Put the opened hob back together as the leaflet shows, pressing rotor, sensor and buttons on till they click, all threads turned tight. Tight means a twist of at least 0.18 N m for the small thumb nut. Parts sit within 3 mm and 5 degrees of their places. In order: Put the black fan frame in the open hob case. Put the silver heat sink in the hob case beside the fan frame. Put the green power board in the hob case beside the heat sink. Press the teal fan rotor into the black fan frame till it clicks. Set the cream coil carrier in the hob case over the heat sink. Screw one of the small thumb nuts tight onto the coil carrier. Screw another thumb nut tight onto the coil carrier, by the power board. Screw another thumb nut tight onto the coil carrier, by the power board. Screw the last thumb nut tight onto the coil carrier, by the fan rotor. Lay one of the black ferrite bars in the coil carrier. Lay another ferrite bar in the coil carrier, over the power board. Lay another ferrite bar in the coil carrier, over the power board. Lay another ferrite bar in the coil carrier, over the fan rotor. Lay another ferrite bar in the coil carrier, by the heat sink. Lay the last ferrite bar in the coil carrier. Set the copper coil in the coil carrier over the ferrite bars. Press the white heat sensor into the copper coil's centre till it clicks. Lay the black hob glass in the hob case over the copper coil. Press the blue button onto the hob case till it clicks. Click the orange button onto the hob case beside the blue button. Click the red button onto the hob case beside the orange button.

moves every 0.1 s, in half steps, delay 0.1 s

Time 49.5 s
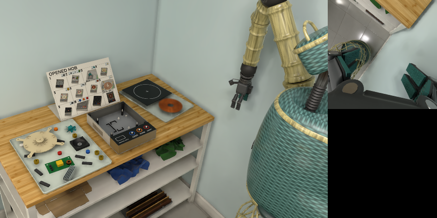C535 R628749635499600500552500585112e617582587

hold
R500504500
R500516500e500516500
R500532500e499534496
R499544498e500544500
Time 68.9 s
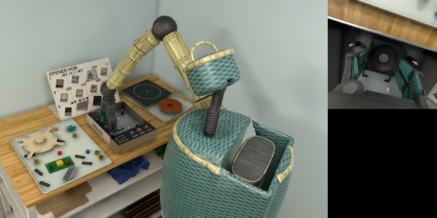C535 R443794624500600500437500578080e511638608

R501524498500498500500
R500524500
R500518500
R501510498
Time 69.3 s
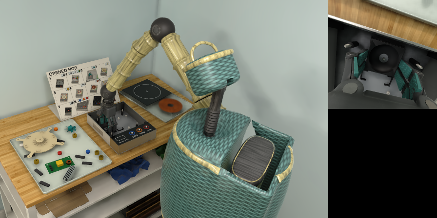C535 R443798624500600500436500577080e509641609

hold
hold
hold
hold
hold
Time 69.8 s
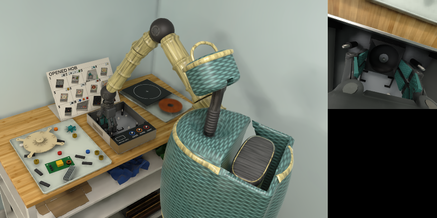C535 R443799624500600499436500577080e508641609

R500498500500500500512
hold
hold
hold
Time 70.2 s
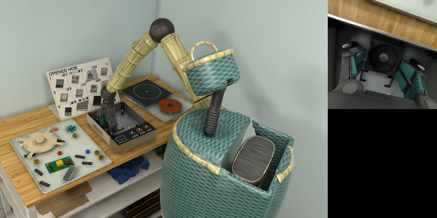C535 R443799624499600500436500577092e508641609

hold
hold
R501478498
R498452496
R493426484500498500500
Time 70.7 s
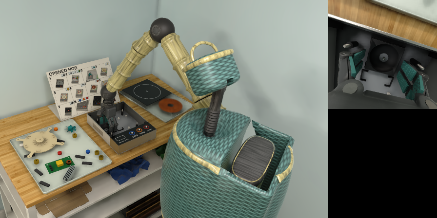C535 R443799624500600499436500577092e509640609

R487414466500492500500
R474432431501484498500
R462460397501478498460
R455490383500476500460
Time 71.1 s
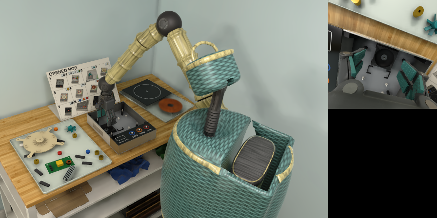C535 R440781616499600500432499573092e514630602

R453506379498474499460
R456512379498474499479
R455512380500474500500
R454512380499474502500
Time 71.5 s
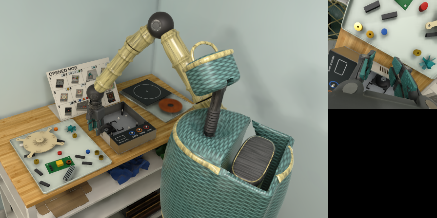C535 R431781590500600500419500558046e504628589

R454510378499474502500
R454510380499474502500
R456512379498474499500
R456514379498474499500
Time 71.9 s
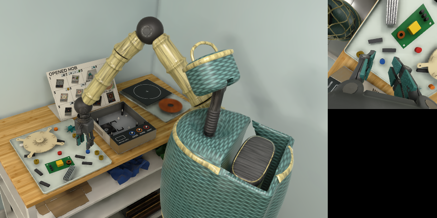C535 R422783567500600501410500543046e493630576

R455512386499476502500
R463514401499480502500
R471516420499482502500
R482520453
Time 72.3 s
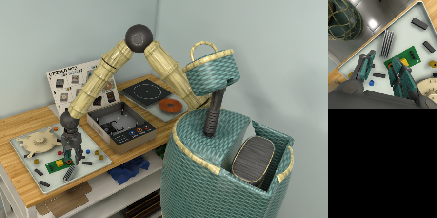C535 R411786538500600500403500524046e483635563

R491520479499496502500
R500514494
hold
hold
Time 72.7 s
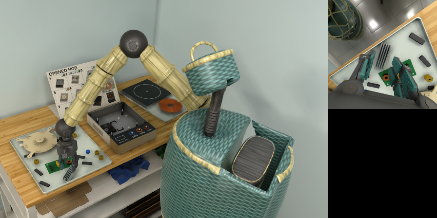C535 R409790531500600500402500519046e479639559

hold
hold
R501518498
R501536496
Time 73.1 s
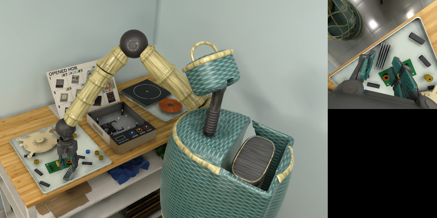C535 R409791532500600500402500519046e479639559

R500542497
R498536499
R501520498
hold
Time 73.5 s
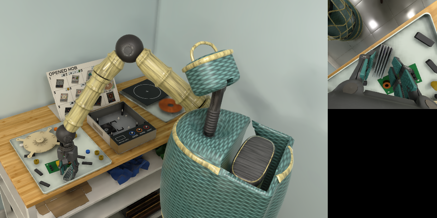C535 R409799531500600500402500519046e475644558

hold
R500500500501500498479
hold
hold
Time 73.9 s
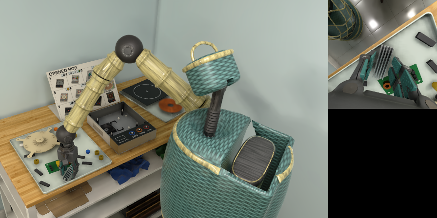C535 R409799531500600500402500519045e474644557

hold
hold
R500500500500500500494
hold
hold
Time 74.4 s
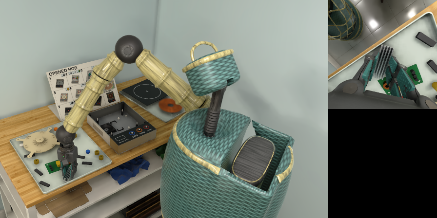C535 R409799531500600500402500519030e474644557

R500480500
R502458504500498500500
R511442525500494500500
R522440548500488500500
